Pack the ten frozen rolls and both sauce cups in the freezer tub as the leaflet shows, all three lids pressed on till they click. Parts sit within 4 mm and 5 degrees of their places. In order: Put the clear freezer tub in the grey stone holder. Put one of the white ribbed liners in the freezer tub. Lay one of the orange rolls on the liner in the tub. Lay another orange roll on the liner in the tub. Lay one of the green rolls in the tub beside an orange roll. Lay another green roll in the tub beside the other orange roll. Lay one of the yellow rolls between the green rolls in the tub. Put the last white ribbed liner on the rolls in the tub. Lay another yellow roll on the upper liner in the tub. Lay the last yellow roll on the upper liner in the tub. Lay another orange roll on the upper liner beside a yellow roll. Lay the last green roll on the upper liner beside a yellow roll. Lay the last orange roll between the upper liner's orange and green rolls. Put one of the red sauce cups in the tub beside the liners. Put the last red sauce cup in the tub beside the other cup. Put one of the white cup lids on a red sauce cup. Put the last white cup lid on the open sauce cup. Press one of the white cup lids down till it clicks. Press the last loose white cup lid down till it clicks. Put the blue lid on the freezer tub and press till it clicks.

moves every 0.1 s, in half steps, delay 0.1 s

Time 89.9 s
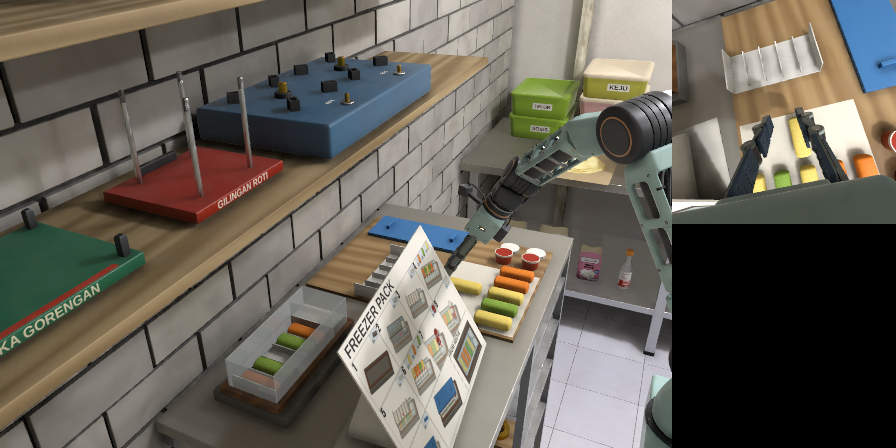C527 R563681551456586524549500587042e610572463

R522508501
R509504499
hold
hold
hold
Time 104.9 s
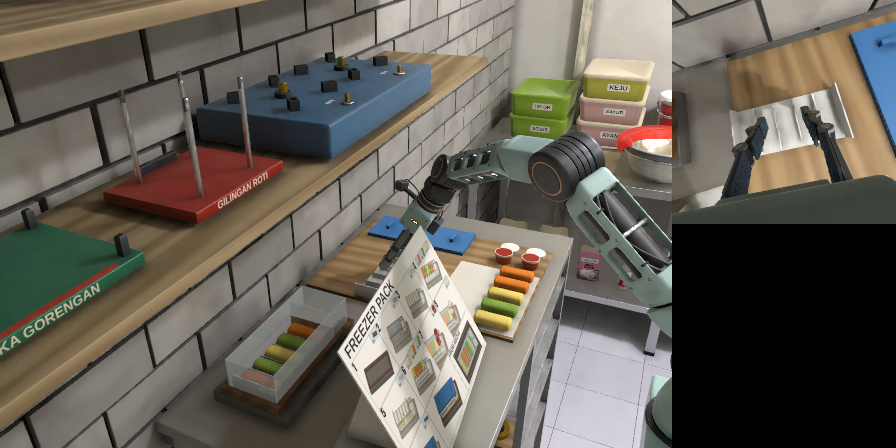C527 R527684568456586524549500587060e589592476

hold
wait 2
R502520499502500499500
R503538498
R502542499
R500530500
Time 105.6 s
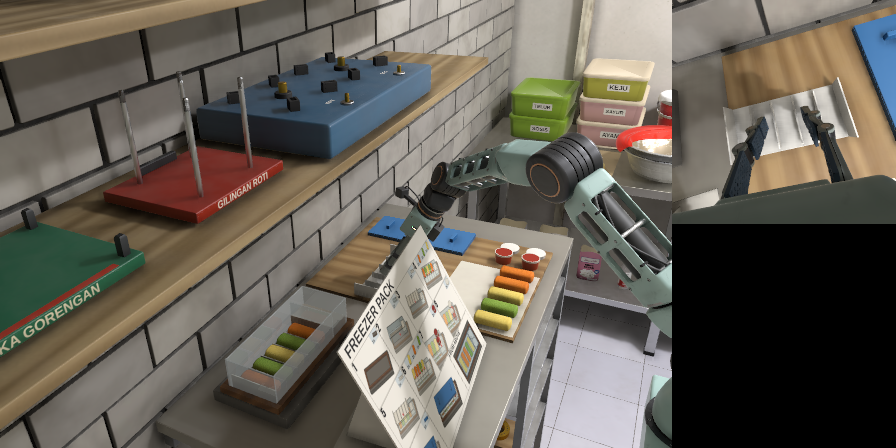C527 R527689568457587525549500587060e589593476

R500518500
hold
R500500500
R500500500500500500460
R500500500500500500460
R500500500500500500460
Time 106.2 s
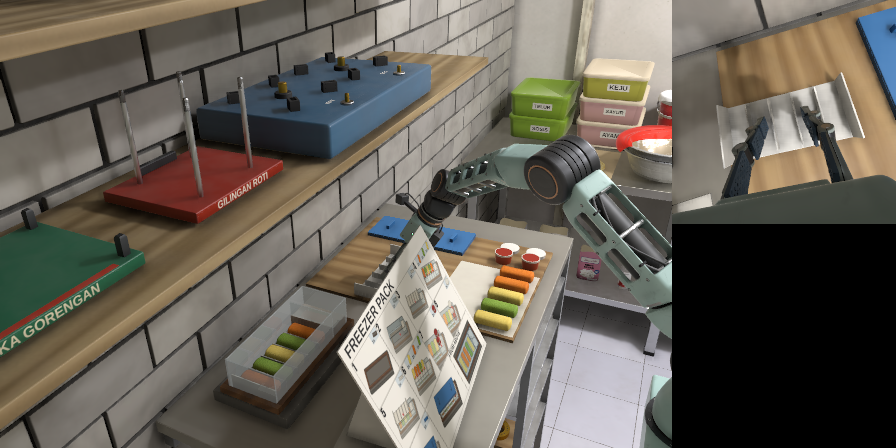C527 R527692568457587525549499587059e589594478

R500500500500500500460
R500500500500500500490
R500500500500500500490
R500500500500500500490
hold
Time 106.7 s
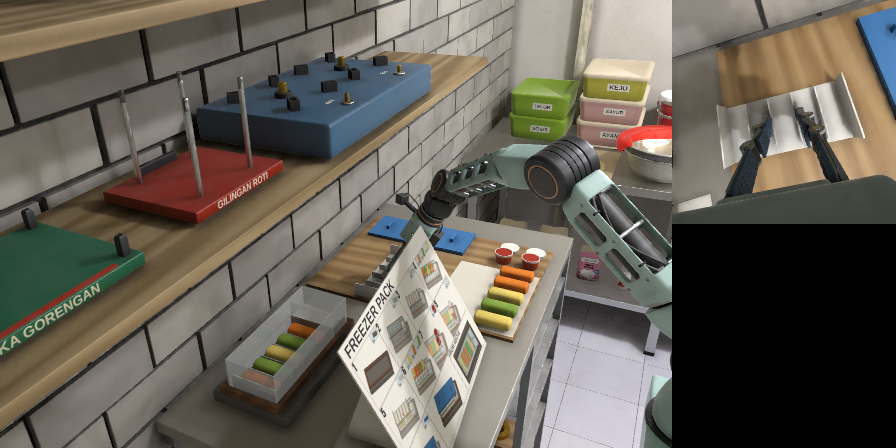C527 R527692568457587525549499587043e589594478

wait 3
R500480500
R496458498
R476444484498500501500
R453444471
R432442460498500501500
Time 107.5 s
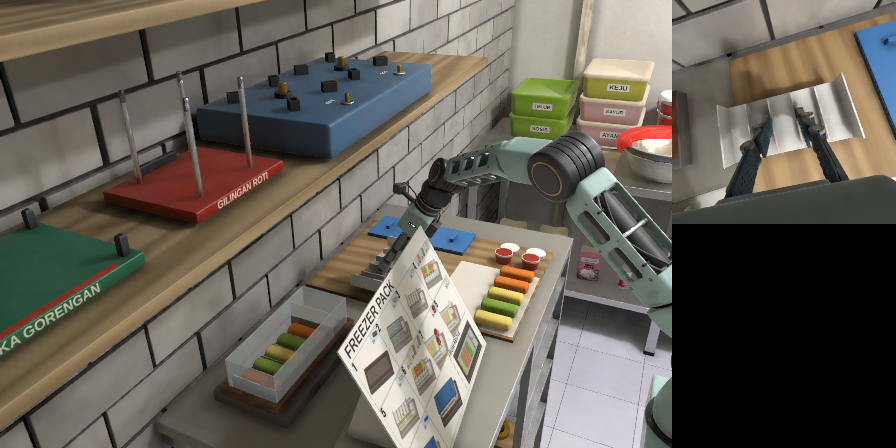C527 R524683566456586524549501587043e589592475

R423446454497498502500
R419446450e473500468
R420450449498498504500e473502468
R419458440499498506500e476498466
R423468435499498506500
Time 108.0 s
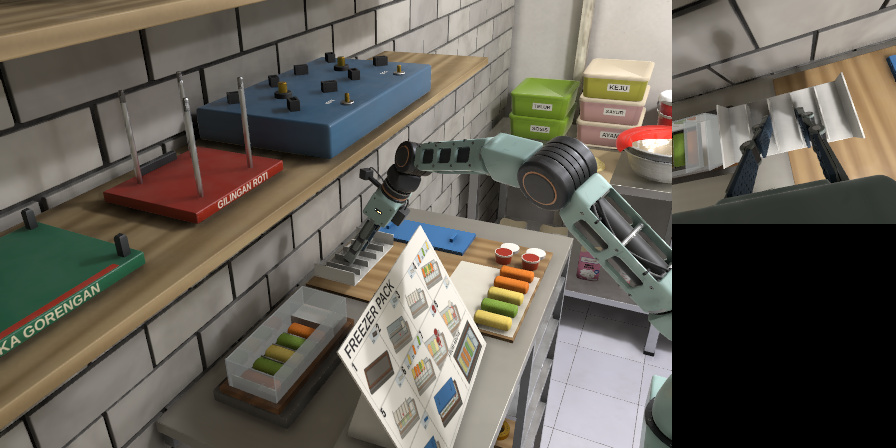C527 R503669552454586522548503588043e582591466

R430478423500498504500
R436482413502500503500
R447488408504502502500
R455492406
R455496403503500501500
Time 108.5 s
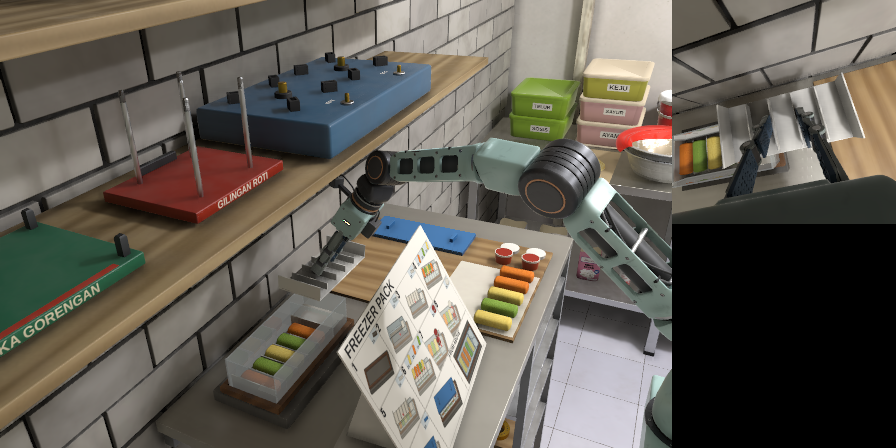C527 R486664530452584523548504588043e578587453

R456498400504500500500
R456498400503502498500e486496429
R460498402502502496500e481504432
R461502404498500494500
R467506414498500494500
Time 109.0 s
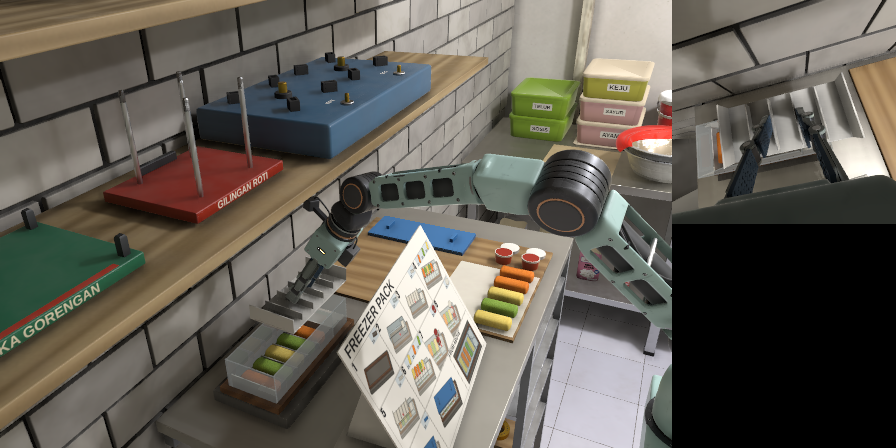C527 R475664503453585525549501587043e575585435

R478508438498500494500
R486510459
R494508483
R498504494
hold
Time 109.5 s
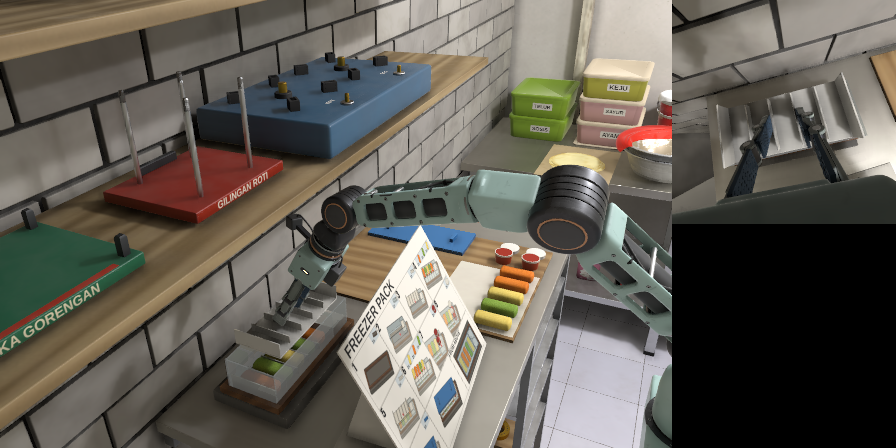C527 R470666491457587525549500587043e573587427

hold
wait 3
R493498485500500496500
R486500471497500492500
R484506467498500489500
R488514477
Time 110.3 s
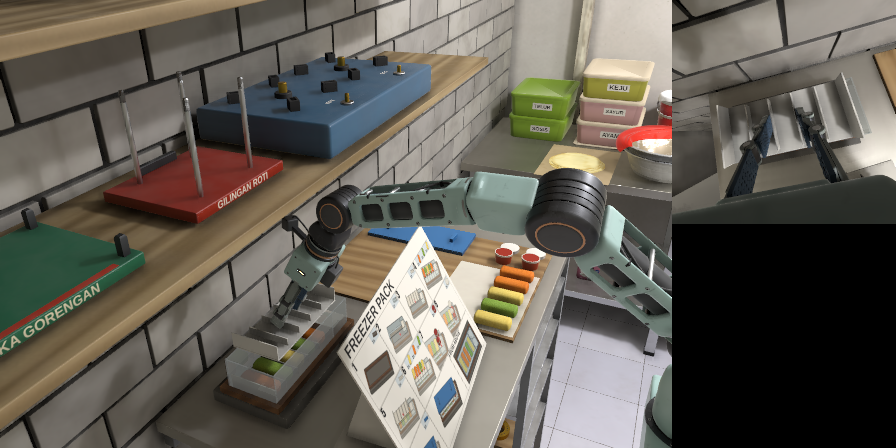C527 R469665488459588524549499587043e571589426

R493516488498500497500
R498516497
R497510502
R493504504501500502500
R497502502504500507500
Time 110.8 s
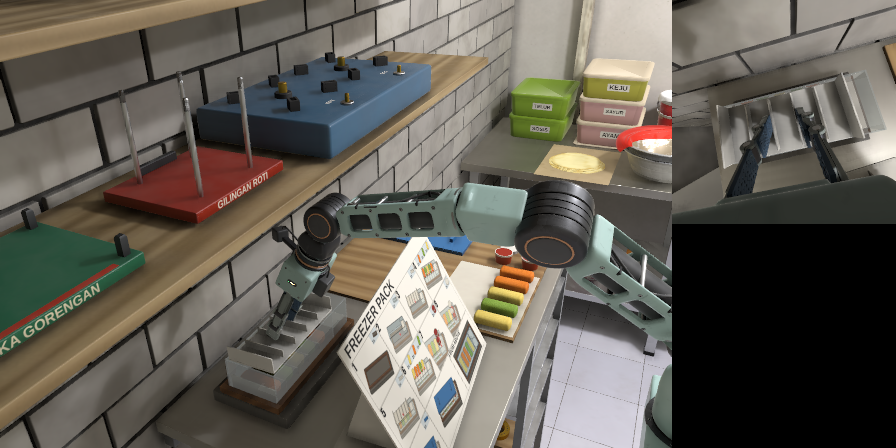C527 R467669485462590523549498587043e568592426

R502504499506500510500
R501504494504500510500
R500504493
R498506494
R501508497497500499500
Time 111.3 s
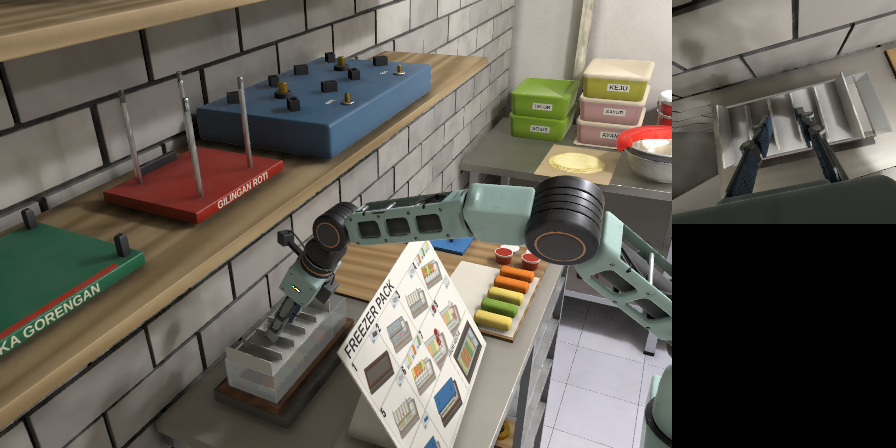C527 R466670484457587525549499587043e570589424

R502512499
R501512502
hold
hold
hold
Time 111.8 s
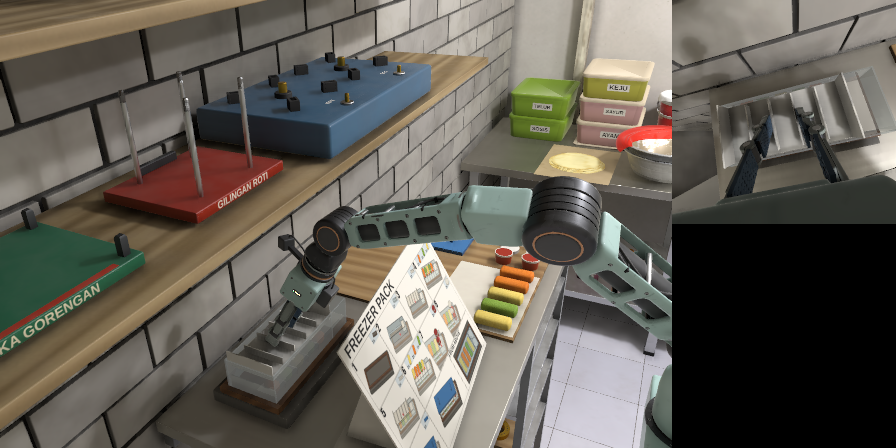C527 R466673484457587524549500587043e570590424

R501516502
R501530502
R501530502
R503522501
hold
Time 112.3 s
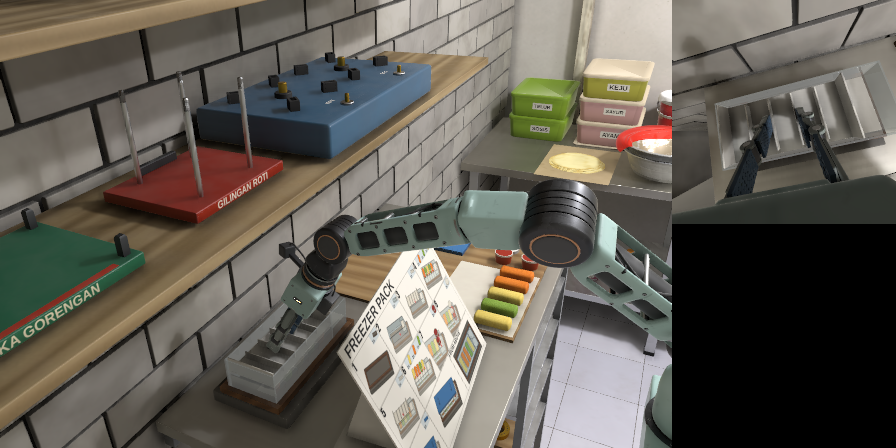C527 R467677484457587524548500587043e569591425

R500504500
hold
hold
R500500500500500500513
hold
hold
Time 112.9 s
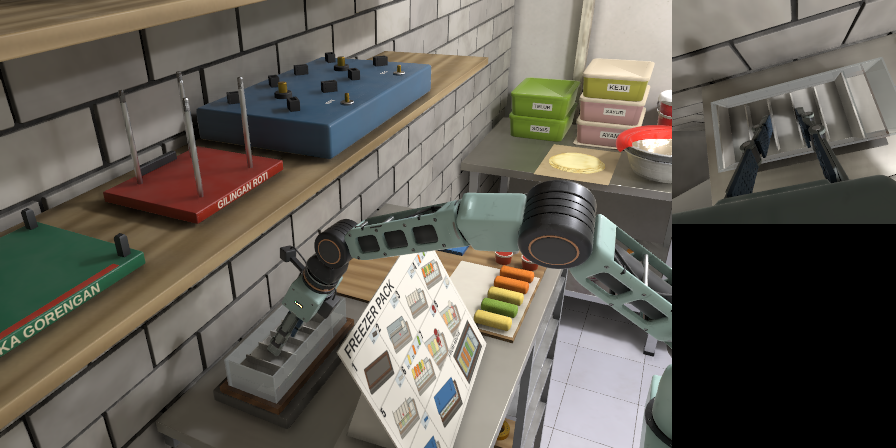C527 R467679484457587524549500587043e569591425

hold
hold
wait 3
R500482500
R500460500
R509436504
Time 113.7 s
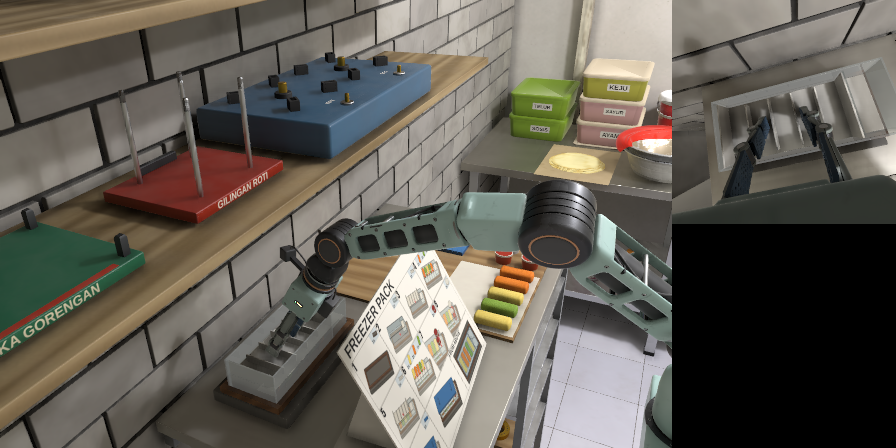C527 R467677484457587524549500587056e569591425

R523426507e529470494
R548426517499502503500
R570438525498502504485
R585452537497502502500
R587464544496500500500
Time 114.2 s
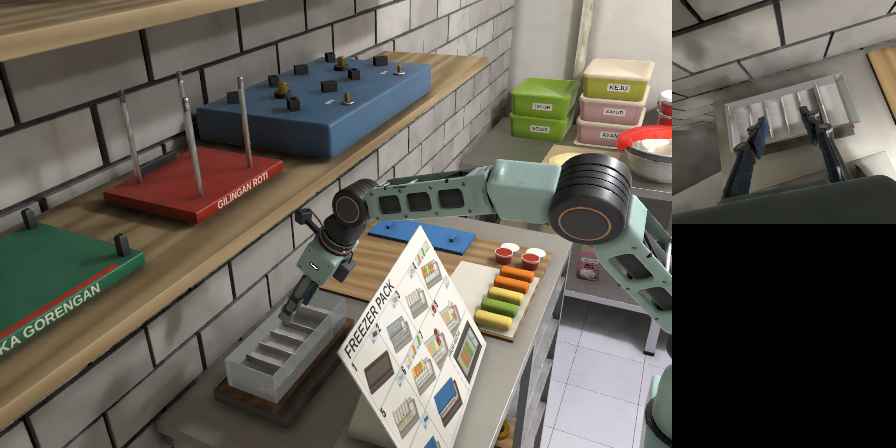C527 R477659487455586524549501587056e580581424

R585478553494498499500
R583488561493498497500
R577496570492498495500
R571500578492498495500e513496539
R564502583492498495500e500506540
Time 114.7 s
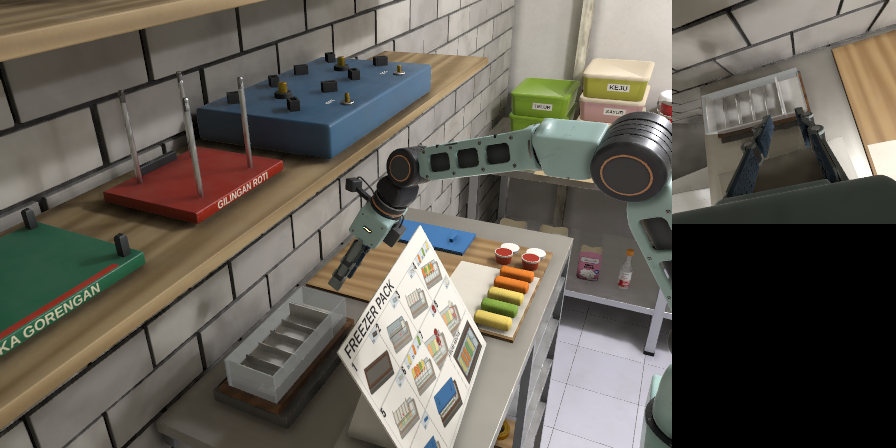C527 R499653502455587519548505588041e594571433

R561504582491498494500
R564506583491500494500
R566510579491500496500
R574518569492500498500
R581526558493500497500
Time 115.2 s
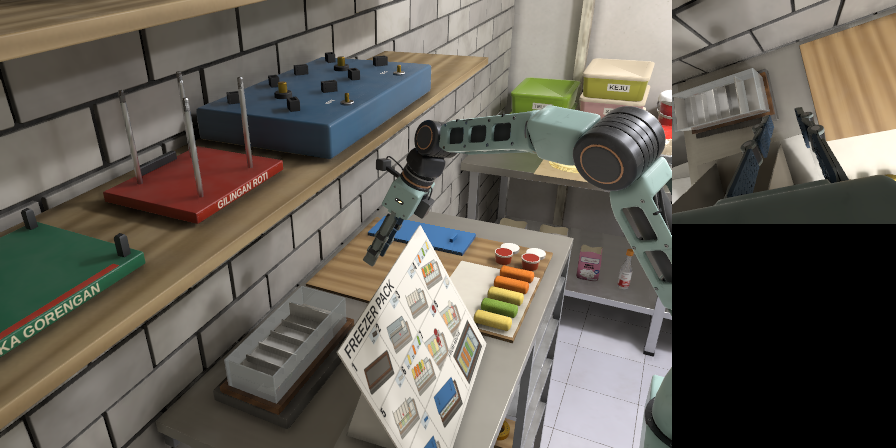C527 R517655525459590511547511588041e594574446

R586532535496500498500
R592540515
R595542492501502502500
R594542476e545474481
R589540465500502500500e544476477
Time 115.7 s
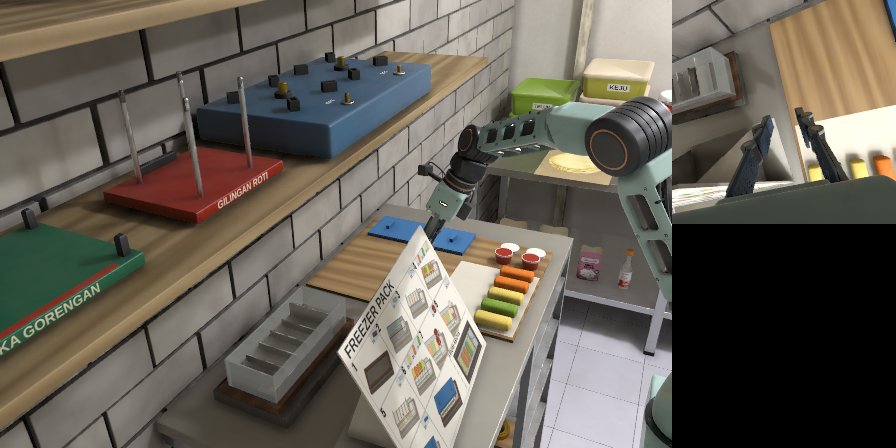C527 R541664532459591509547513587041e602571451

R589542461500502500500e549476476
R590540462
R589538461500502500500
R583538462
R577536468
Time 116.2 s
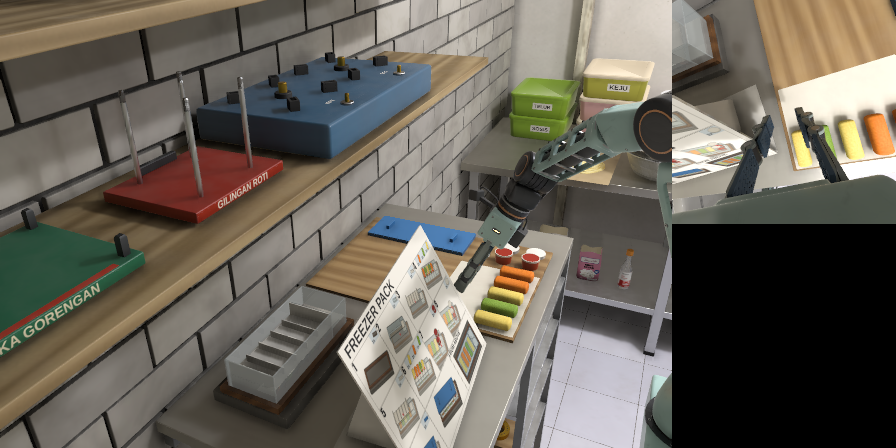C527 R565675523457590510549513586041e616565445

R554530480
R530524488
R513516494
R506508498
hold
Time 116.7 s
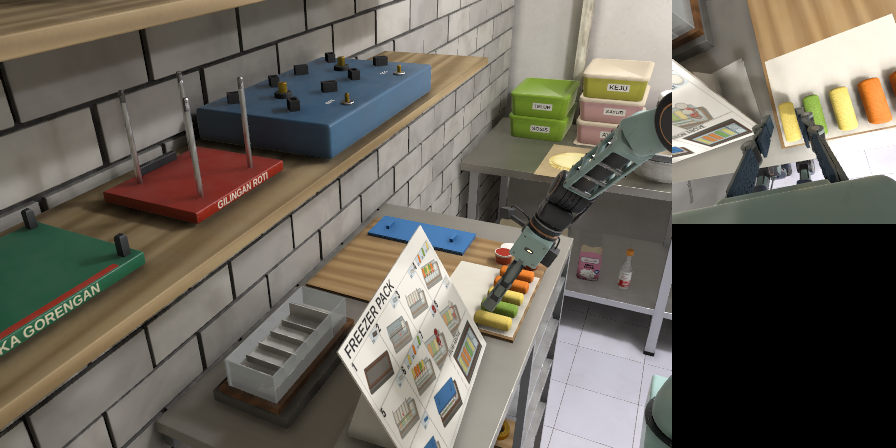C527 R578682517457590510549513586041e621563444

hold
hold
hold
hold
R500512500498500501500
R498524501
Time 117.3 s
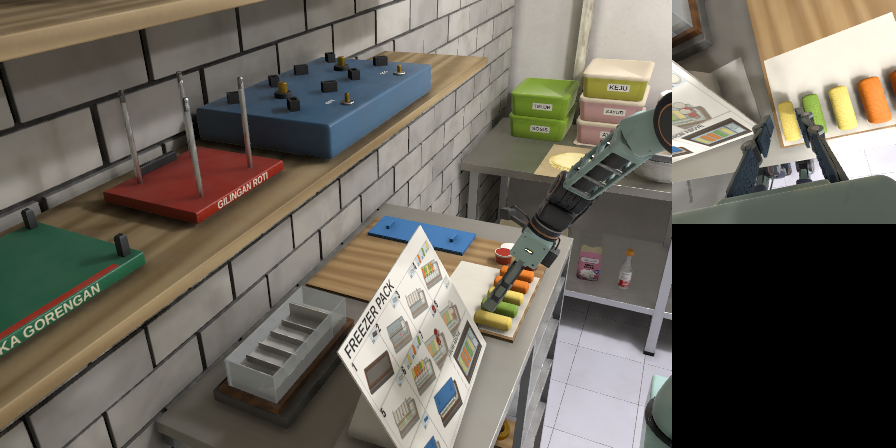C527 R578683517458590510549513586041e621564444

R498534501
R499534498
R501530497
R500520500
R500510500
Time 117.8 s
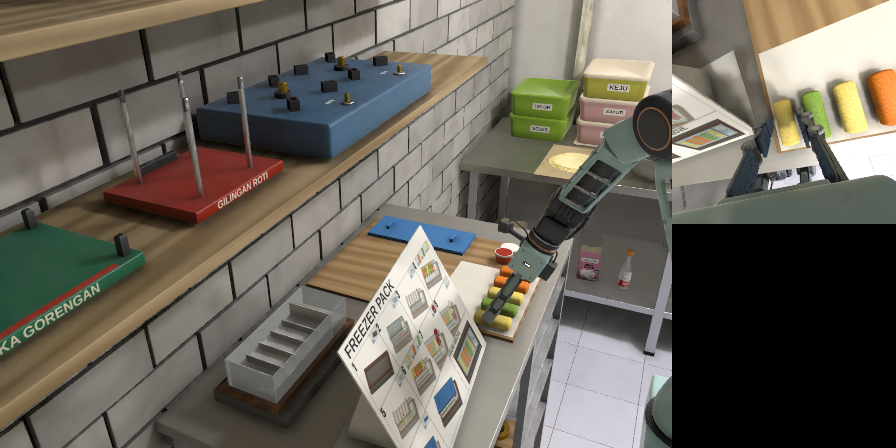C527 R577691517457590509549514586041e616566449

hold
R500500500
R500500500500500500460
hold
hold
hold
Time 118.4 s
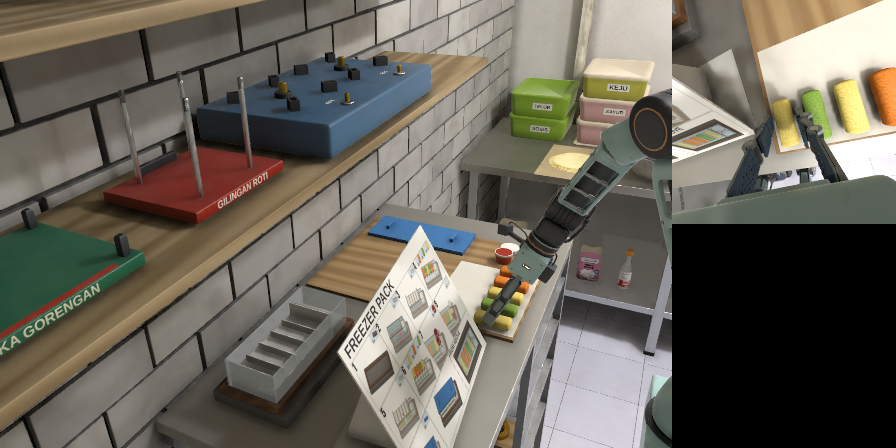C527 R577692517457590510549514586034e615566450

hold
hold
hold
hold
R500480500
R497460502
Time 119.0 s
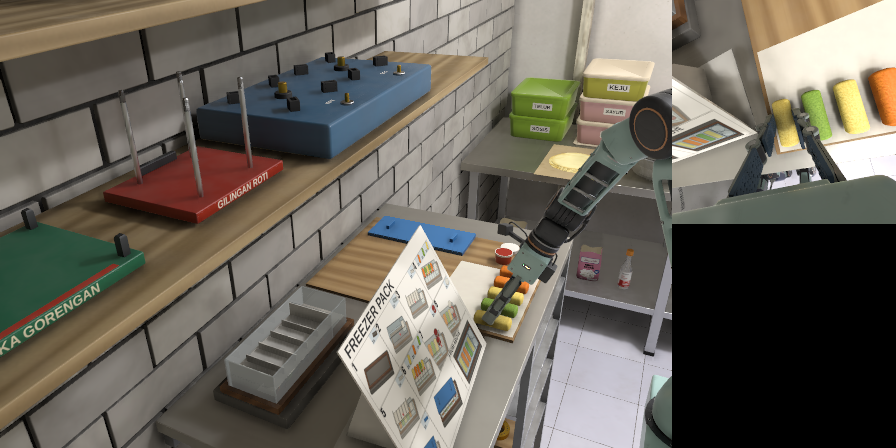C527 R577692517457590510549514586030e615566450

R483448506496500500500
R461446513491498501500
R434452523487496501500
R413460527482494502500e440526533
R402468529481494503500e430534542
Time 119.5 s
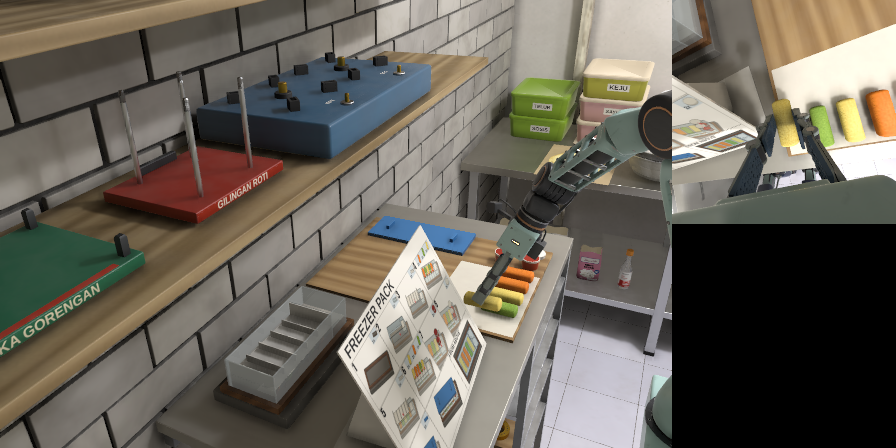C527 R569679520457590504547519586030e615566448

R401470527481496503500
R403468523482498505500
R400468518483498506500
R397468508483496506500
R397468499483498503500
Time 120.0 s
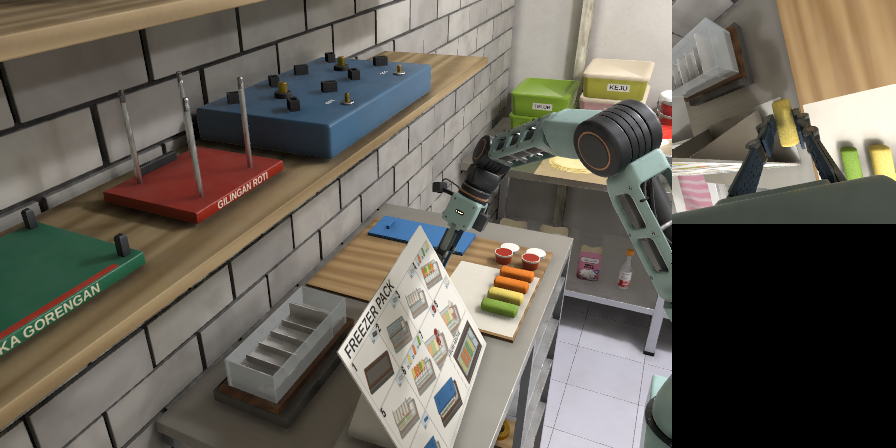C527 R543670527456588485543536583030e598576460

R398470489486500504500
R398474477487500506500
R401478468489500505500
R403484459490500504500e463528497
R405492451493502504500e463522486
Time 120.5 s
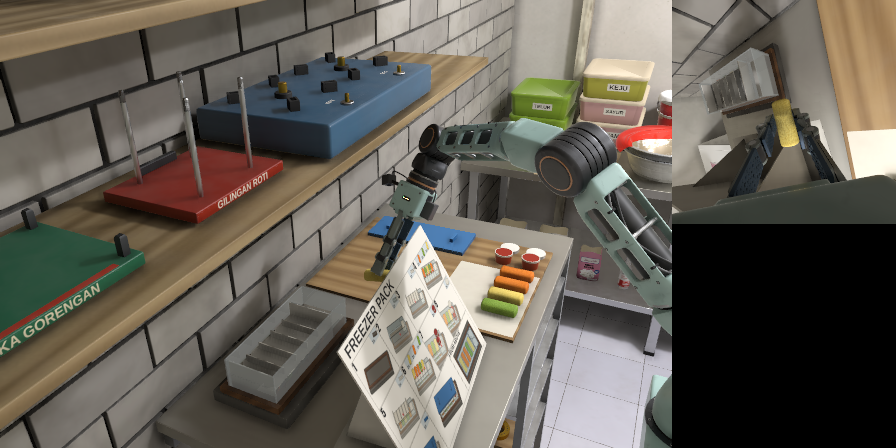C527 R516662522454584472541548578030e588586466

R408498444
R412500440502502506500
R414502436504502507500
R419504431506502506500
R424504428509504506500
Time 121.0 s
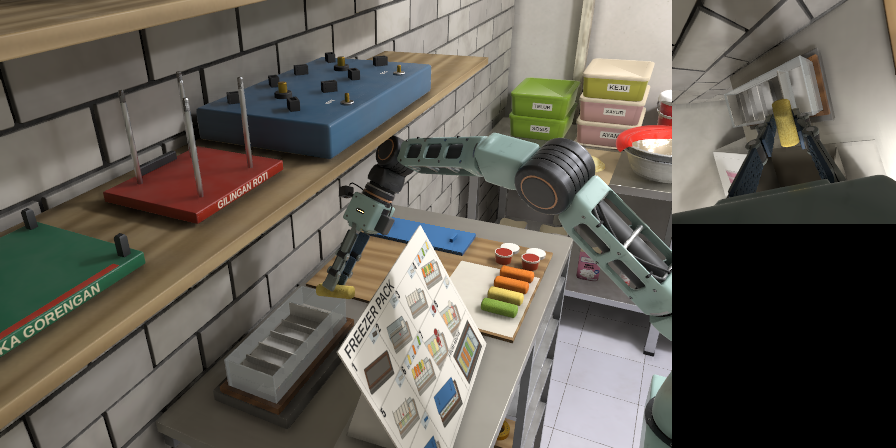C527 R491661507451582471540551576030e579590460

R428504423510504508500
R433502420514504508500
R434502418517504504500e487490430
R434500418517506501500e481500429
R435504423516506499500e476510435
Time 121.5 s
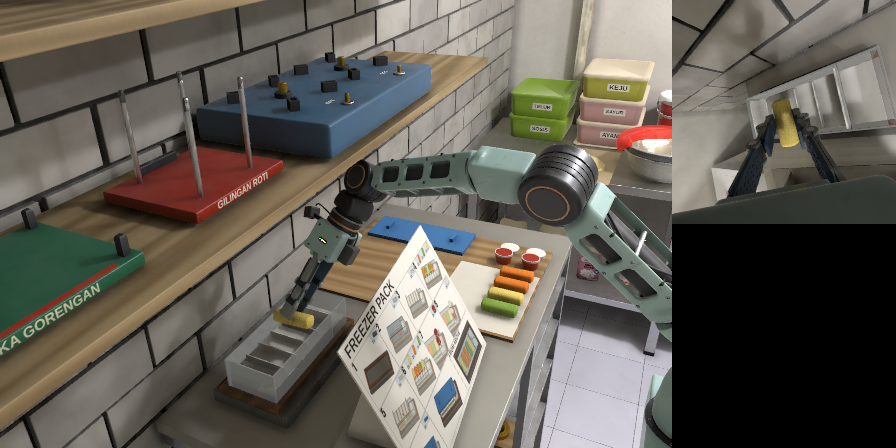C527 R471663486446582481541545580030e575587445

R441504433513506499500
R457506451510504496500
R474508469507504496500
R487506487
R497502495501500502500
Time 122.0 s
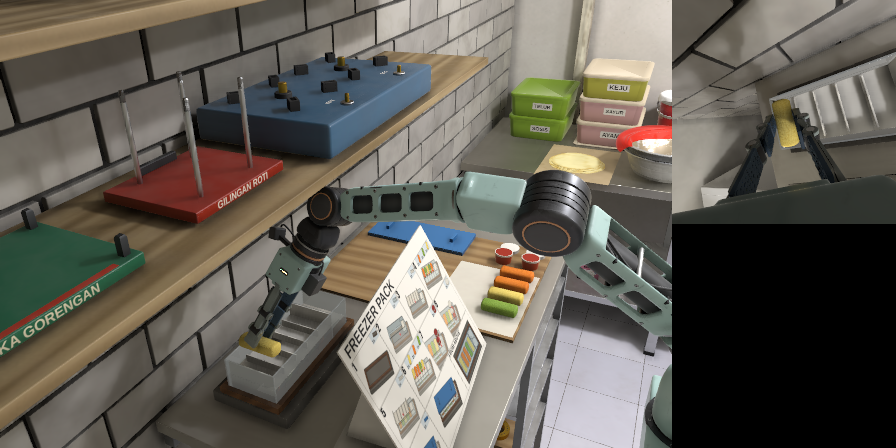C527 R458664470449585493546534582030e569591432

R499500498
hold
hold
hold
hold
R500512500501500497500
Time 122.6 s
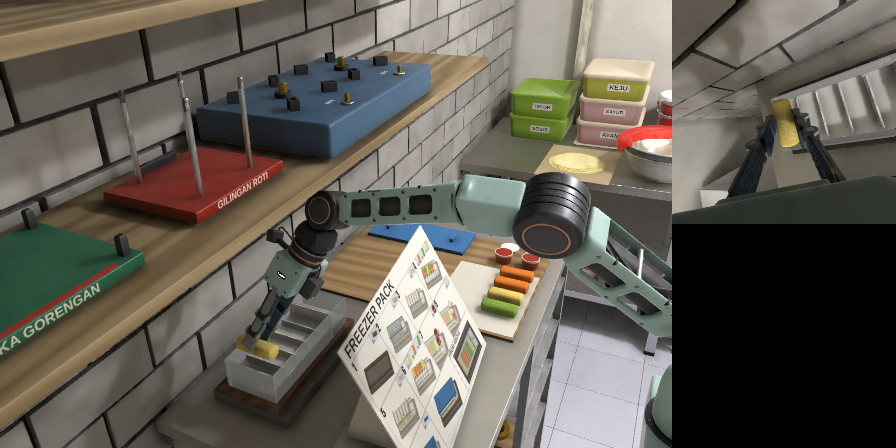C527 R457665469448585494546534582030e569591431

R498524501502498496500
R494534499502498496500
R496536498
R498530497502500499500
R499520498
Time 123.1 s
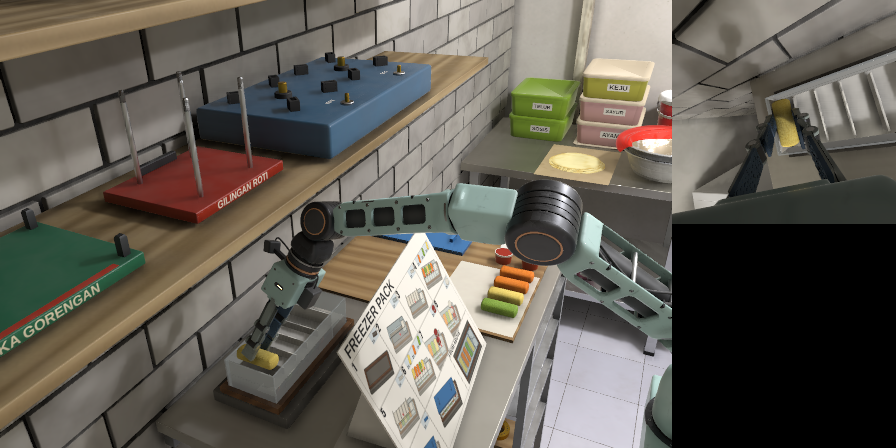C527 R457672469450587494546532583030e567594431

hold
hold
hold
R500500500500500500510
R500500500500500500505
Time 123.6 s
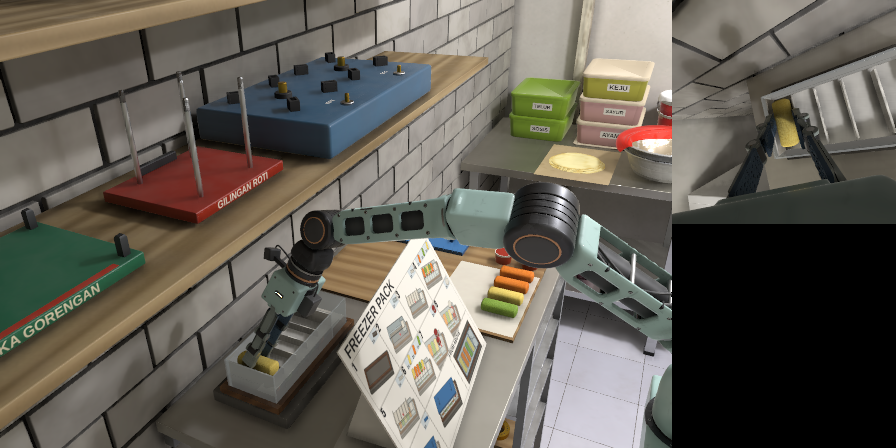C527 R456674469450587495546531583030e566595431

hold
hold
hold
hold
hold
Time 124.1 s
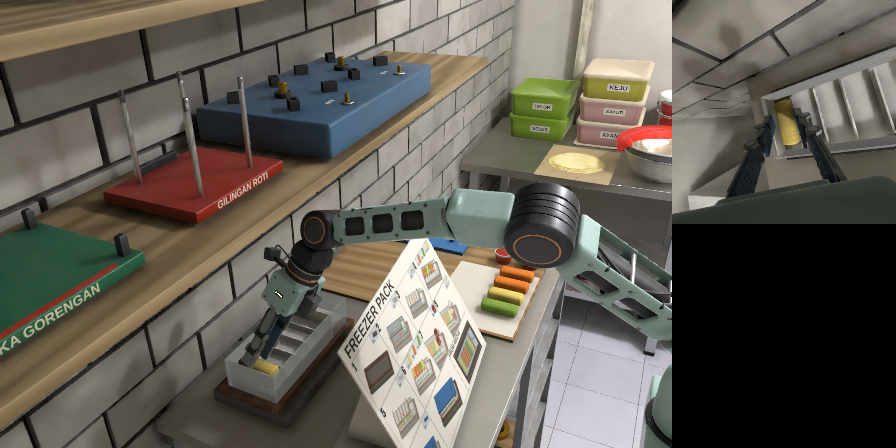C527 R456674469450587495546531583036e566595431

hold
hold
hold
R500482500
R502462503
R513454518501498502500
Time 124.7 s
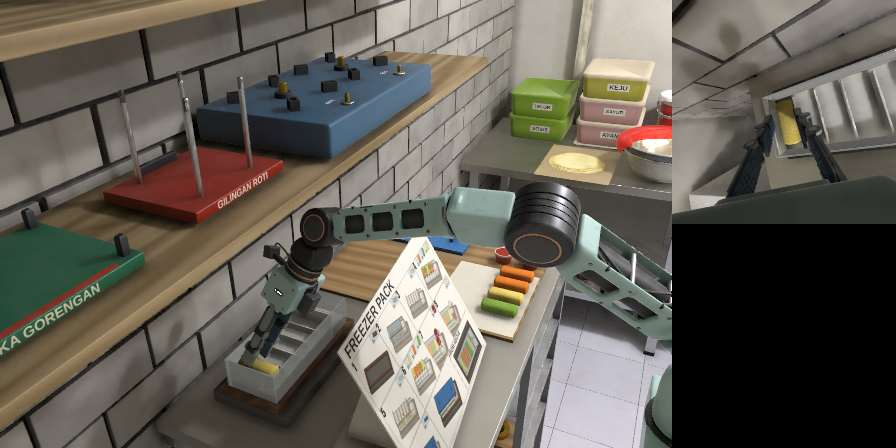C527 R456672469450587495546531583036e566595431

R526462541500496504500
R541476564500494504500
R550488582499494503506e522482538
R552496590499494503500e516490544
R551500593501492502500
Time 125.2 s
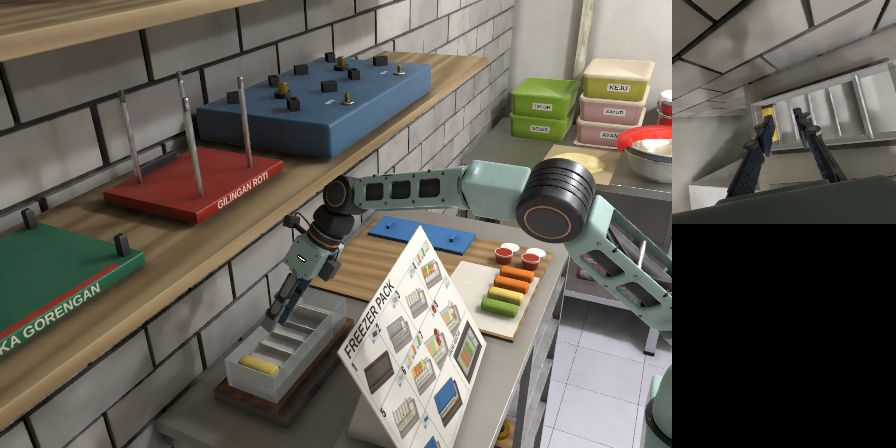C527 R466664484448585493541532585038e572589437

R551502593500492500500
R551502596499492498500
R550504594500492496500
R550506594498494494500
R552506590498494494500
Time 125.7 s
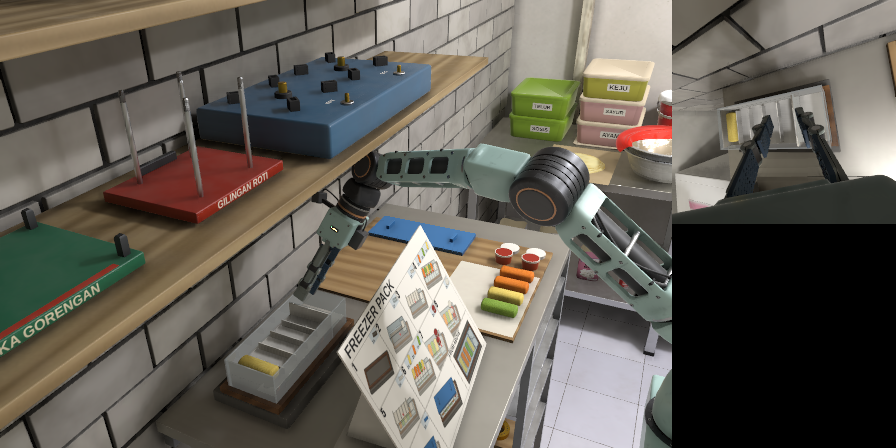C527 R480665510449586489535532588042e575590453

R558510589500494493500e502530556
R566512582503494493500e505524546
R572514573505496492500
R583514564505498492500
R591514551507500493500
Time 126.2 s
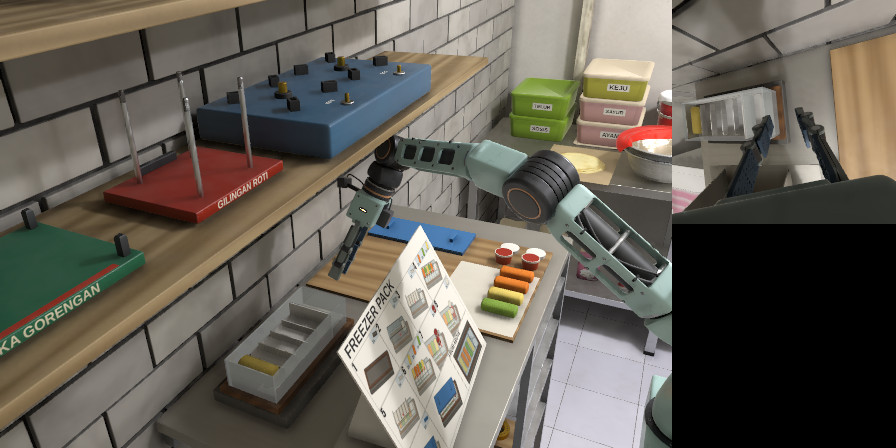C527 R498668532455589489533528590042e577597467

R600516534510502494500
R603516520513504494500
R604514510514506496500
R606514504516506495500
R606514499515506493500e538452459
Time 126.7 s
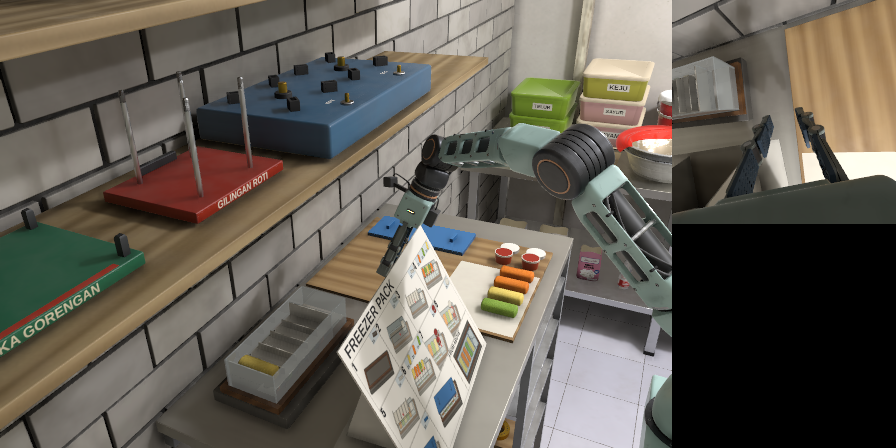C527 R525672539459591500537517591042e587585464

R605514498513506494500e538458462
R606514499513506494500
R606514499515506493500
R607516501515506493500
R606516499513506494500
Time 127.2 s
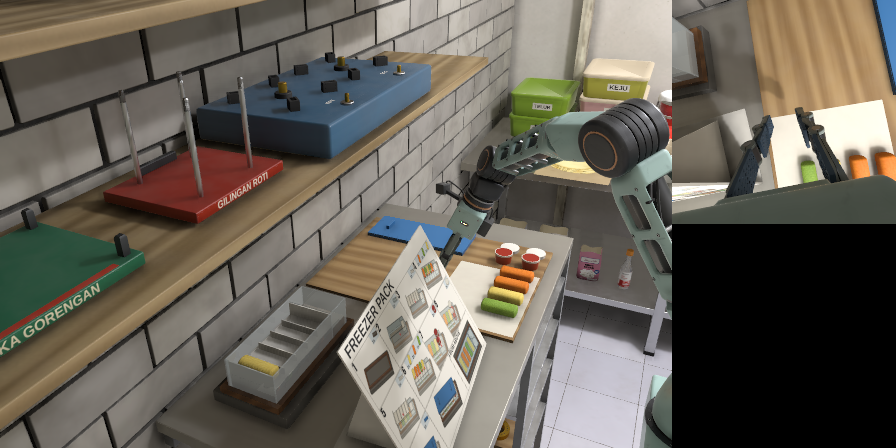C527 R554676539463592515543503590042e600573455

R606514499513506494500
R603514499513506494500
R598514497511506495500
R591516497511506495500
R566516496507504496500
